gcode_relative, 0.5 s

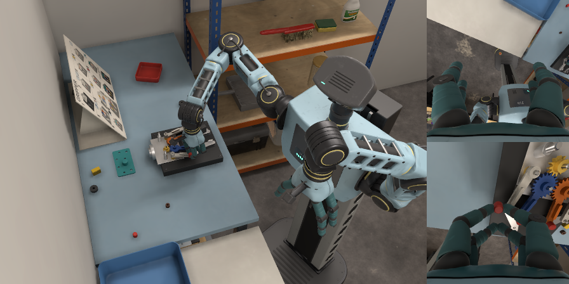R 282 -399 91, -7 1 -100, -17 -99 0, 11, tips 18 -12 130, 19 15 131, -19 6 128, -19 -6 128. L 411 167 533, 0 0 -100, 0 -100 0, 112, tips 19 66 131, 19 -66 131, -19 -66 131, -19 66 131. Base. Camera 927 424 1375, -43 -48 -76, -76 65 2

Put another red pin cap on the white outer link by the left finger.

T1 G91 G1 X-11.4 Y-5.9 Z-4.8 A0.1 B-0.1 C-1.9 S0.0
T2 G91 G1 X0.3 Y0.1 Z-0.2
